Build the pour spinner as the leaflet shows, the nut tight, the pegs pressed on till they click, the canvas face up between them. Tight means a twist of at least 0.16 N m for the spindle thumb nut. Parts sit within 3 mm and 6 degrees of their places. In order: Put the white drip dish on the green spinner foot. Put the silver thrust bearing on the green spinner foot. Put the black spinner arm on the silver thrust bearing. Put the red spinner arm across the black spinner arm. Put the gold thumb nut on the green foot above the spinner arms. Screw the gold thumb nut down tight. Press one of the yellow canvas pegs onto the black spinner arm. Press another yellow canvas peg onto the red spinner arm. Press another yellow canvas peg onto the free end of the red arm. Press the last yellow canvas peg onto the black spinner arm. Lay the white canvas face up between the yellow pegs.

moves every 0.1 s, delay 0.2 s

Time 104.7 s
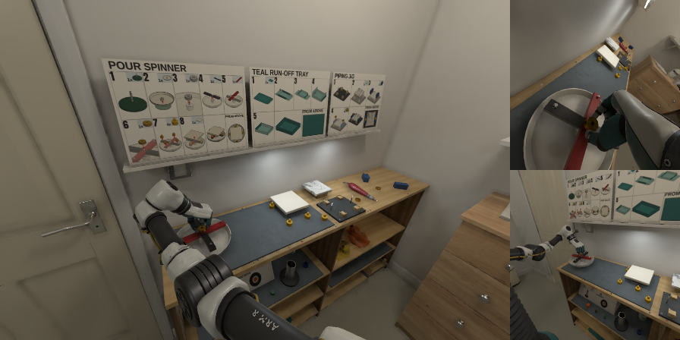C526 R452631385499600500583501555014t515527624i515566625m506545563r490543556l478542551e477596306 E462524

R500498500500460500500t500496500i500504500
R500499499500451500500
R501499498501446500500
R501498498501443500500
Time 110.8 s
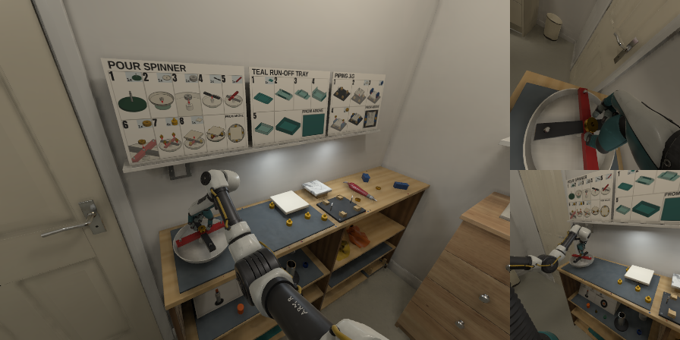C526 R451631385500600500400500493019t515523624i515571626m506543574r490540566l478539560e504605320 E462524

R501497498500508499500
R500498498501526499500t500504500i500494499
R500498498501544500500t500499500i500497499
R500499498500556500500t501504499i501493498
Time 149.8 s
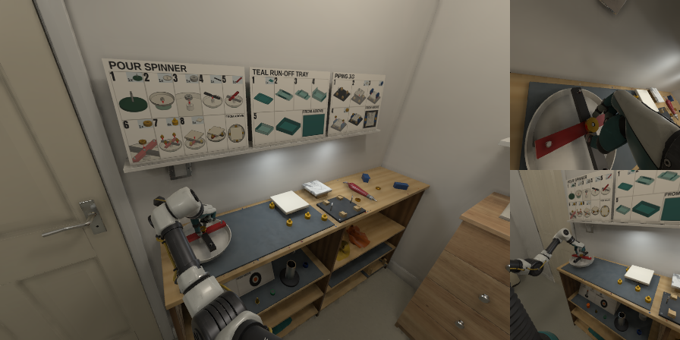C526 R452632385500600499508501600020t511522624i515570626m507545562r490543556l478542551e487616298 E462524

R499498499500463500500t502500500m500500506r500500503l500499502
R499499498500480500500m500500505r500500502l500500502
Rm500500502r500500502
Rm500500502l501500502
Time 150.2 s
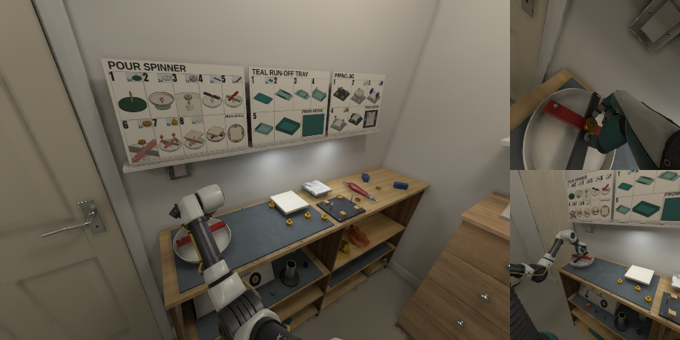C526 R451632385501600501443500582019t514522624i516570626m507543571r490541562l478540555e497620303 E462524

R501498498499500500500r500500502
Rl500500502
R500498499500500500500r500500502l500500502
Rr500499501
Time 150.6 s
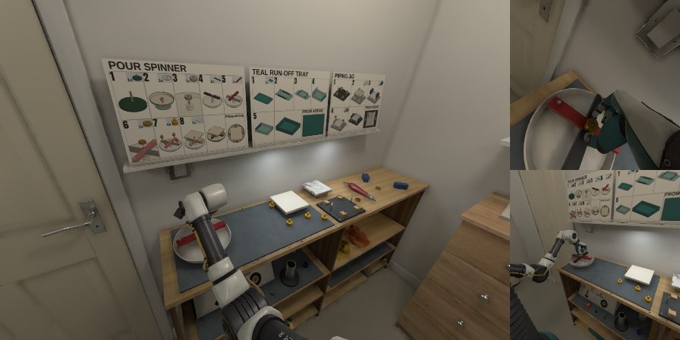C526 R452632385500600500438500578020t515522624i516570626m507543574r490541564l479539557e499620304 E462524

Rt500502500i499497499
Rt500505500i499494499
Ri500495500
Rt500499500i500496500
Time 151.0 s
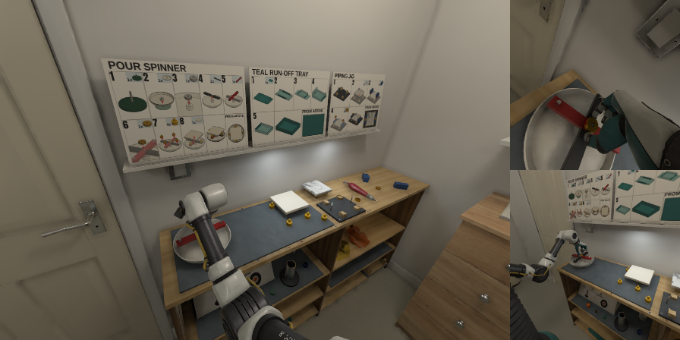C526 R451632385500600500438500578019t515523624i515570626m507543574r490540566l479539559e498620304 E462524

Rt501507498i501494498
Rt502520494i503482494m500500497r500501498l500500498
Rt503532489i505472488r500500497l501500497
R500498499500503500500t503533487i505471487m500500497
R500498499500508500500t503532488i505470487m500500497r500500497l501501498
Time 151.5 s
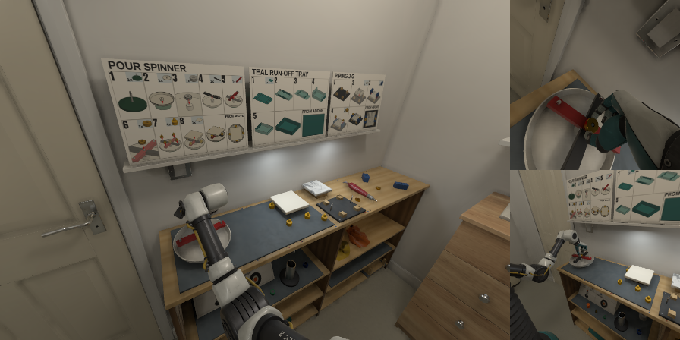C526 R451632385500600500438500578013t515526624i515565625m507543573r490540565l478539558e498620304 E462524

R500498499500512500500m500500497r500500497l500500498
R500498499500513500500i503471487m500500497l500500498
R500498499500513500500t504524493i504479493m500500497r500500497l500500498
R500498499501513500500t505523493i503480493m500500497l500501498
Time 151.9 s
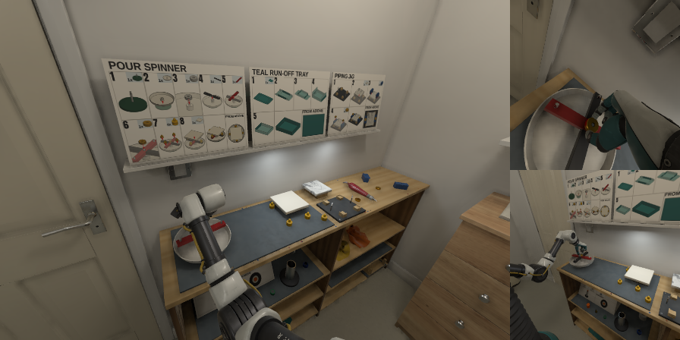C526 R451632385500600500448500586012t513527624i515564624m507543568r491540561l479540555e496620302 E462524

R500498499501513500500m500500497r499501497l500501498
R500498499500513500500t507526491i502478491m500500497l500501498
R500498499500513500500t509529490i504475490m500501498
R500498499500514500500t510532488i505472488m500501498r500501499l500501499
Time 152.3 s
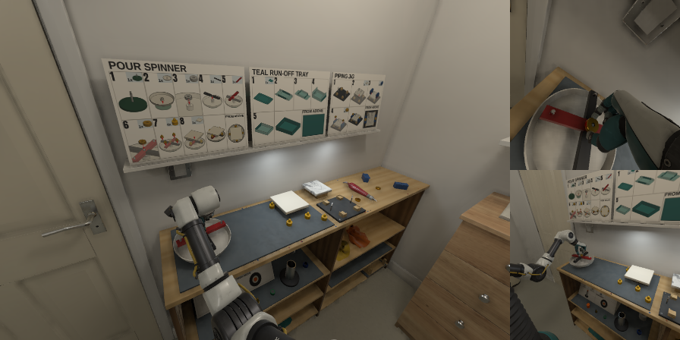C526 R451632385500600500462500592012t511527624i516564625m507544565r490541558l479541553e494620300 E462524

R500498498500511500500t510533487l500501499
R499498498500508499500i502472487r500501499
R500498498500505499500r500501499
R500498498500505500500
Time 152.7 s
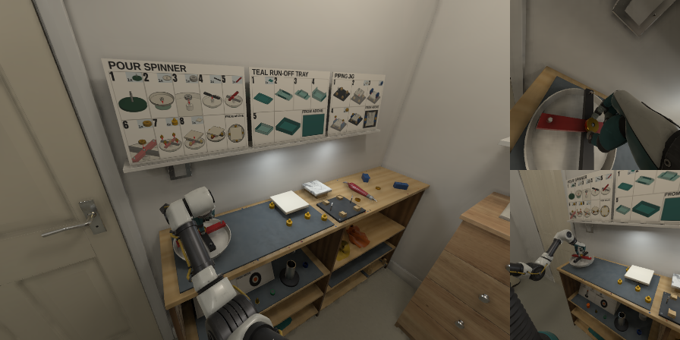C526 R451632385500600500476500597012t511527624i515564624m507545563r490542557l478542551e492619299 E462524

R500498498500505500500
R500498499500505500500t512532487r500501500
R500498499500505500500
R500498498501505500500
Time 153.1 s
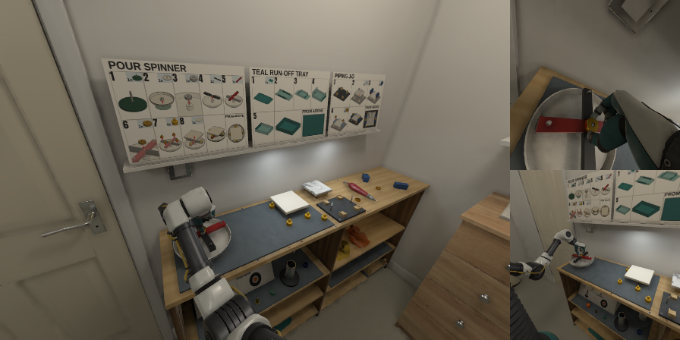C526 R452632385500600500483500599012t510527624i517564625m507545563r490542556l478542551e490619298 E462524

R500498498501505500500t514533487
R500498498500505500500
R500498499500499500500
hold
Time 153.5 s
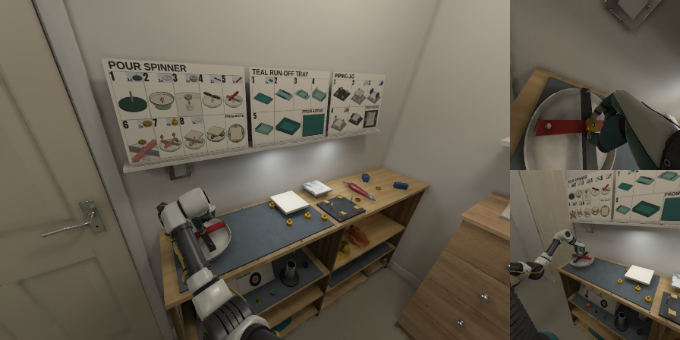C526 R452632385500600500489500599012t511527624i517564625m507545563r490543556l478542551e490618298 E462524

Rt515533487i503472488
hold
hold
Rt508519494i500483494
Rt500502500i499498500
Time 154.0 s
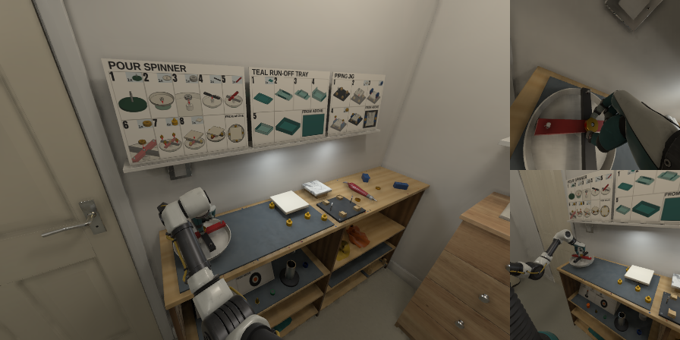C526 R452632385500600500486500599012t512527624i518564625m507545563r490543556l478542551e490619298 E462524

Rt499498500i499502500
Rt500496500i500504500
Rt502492500i500509500m500499502r500499502l500499501
Rt504492500i499510500m500499506l501498503
Rt503495500i498506500m499499508r500498506l501498506
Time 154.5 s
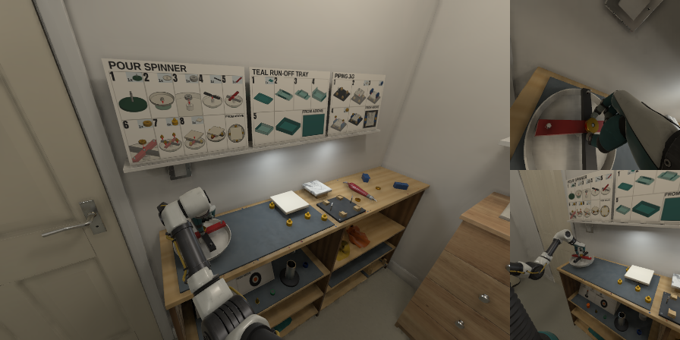C526 R452632385500600500486500599016t511524624i517566625m507545563r490543556l478542551e490619298 E462524

Rt502499500m499499507r500499504l500500504
Rt501501500m500500505l500499503
Rm500501503r500500502l500500502
Rm500501502
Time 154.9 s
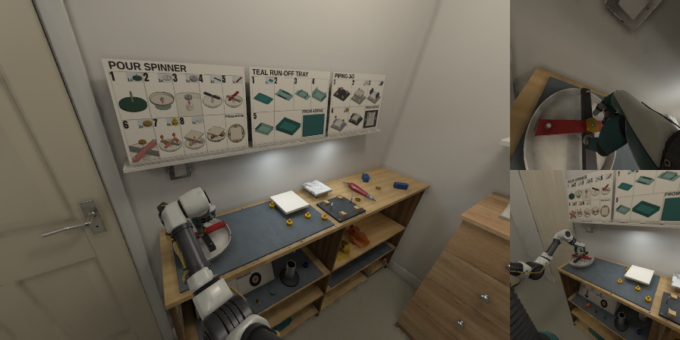C526 R452632385500600500487500599027t514517624i516575625m506543570r490541561l479540556e490619298 E462524

Rr500500502l500500502
Rm500500501r500500502
Rr500500502
R500494498l501500501
R500489498r500499501
R500481499
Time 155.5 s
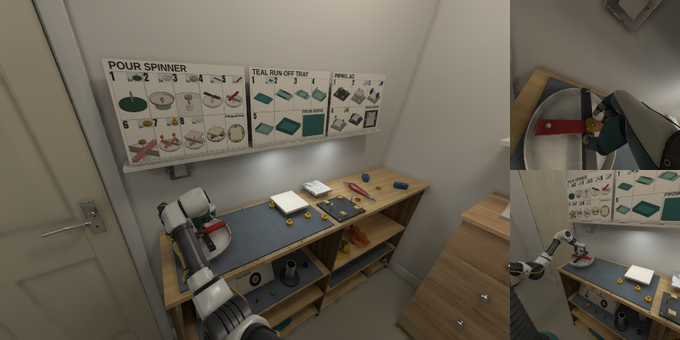C526 R452632385500600500487500599026t515518624i515575625m506544574r490541565l478540559e490619298 E462524

R503478500500501500500
R520482504503506503500
R540490509505511506500
R555498513507516508500
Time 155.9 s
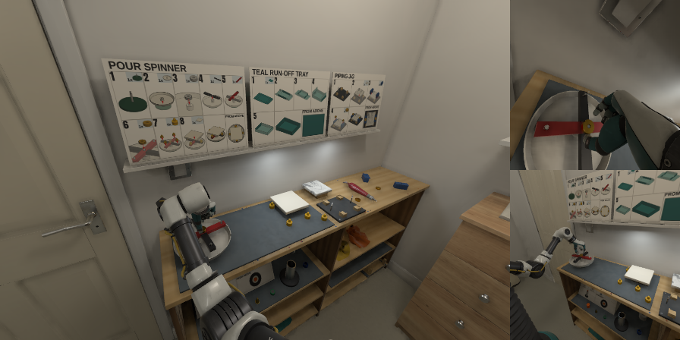C526 R452627385500600501487499599026t515518624i515575625m506544574r490540566l479540559e489617299 E462524

R560499514508518509500
R560501514509520510500
R558501514510520510500
R558502514510520510500
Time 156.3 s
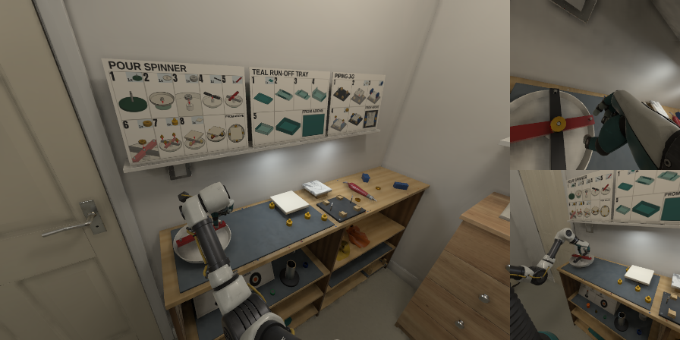C526 R470625390491599509506491599026t515518624i515575625m506544574r490540566l479540559e502624302 E462524

R559503513509521510500
R559503513509521510500
R558503514510521510500
R557503514510521510500
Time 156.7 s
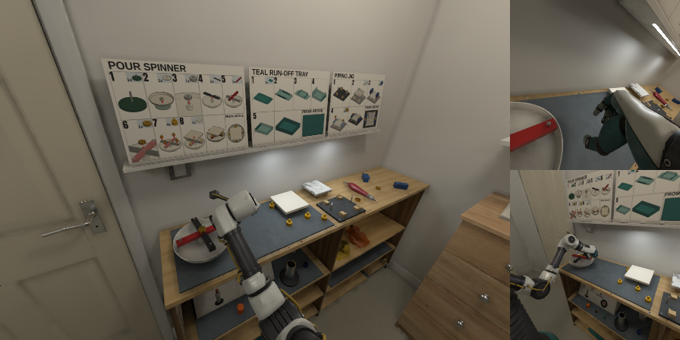C526 R492626397482595525534482592026t515518624i515575625m506544574r490540566l479540559e522630302 E462524

R557504514510521510500
R558505513510522511500
R558506513510522511500
R557506514510522511500
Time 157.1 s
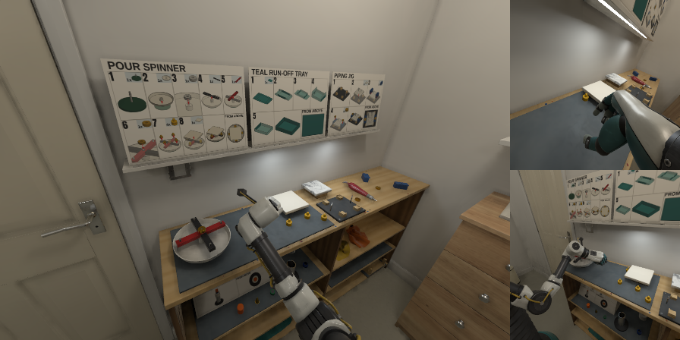C526 R514628403479588543561477576026t515518624i515575625m506544574r490540566l479540559e543631302 E462524

R556506514510521510500
R556507514509521510500
R556508514509521510500
R556509514509521510500
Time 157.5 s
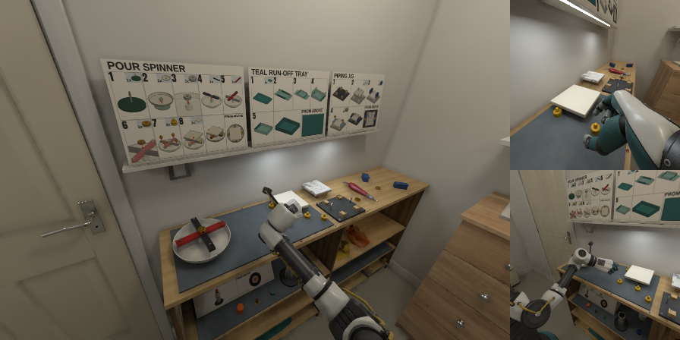C526 R536631410482578559582480553026t515518624i515575625m506544574r490540566l479540559e561626302 E462524

R555511514510520510500
R555512514509520510500
R554514514509519509500
R548514512508517508500
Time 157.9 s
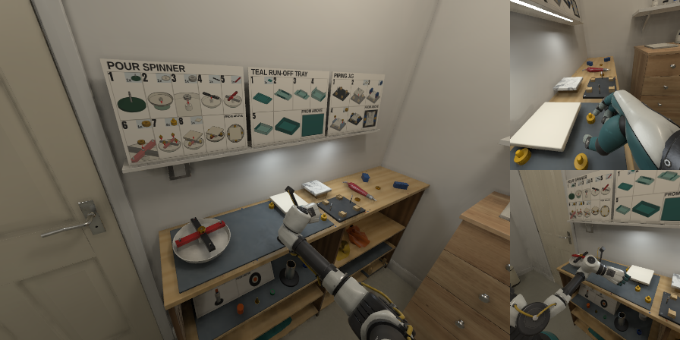C526 R558634416490569572596487526026t515518624i515575625m506544574r490540566l479540559e570620302 E462524

R543514511507514507500
R532511508505510505500
R523509505503507503500
R512504502502504502500
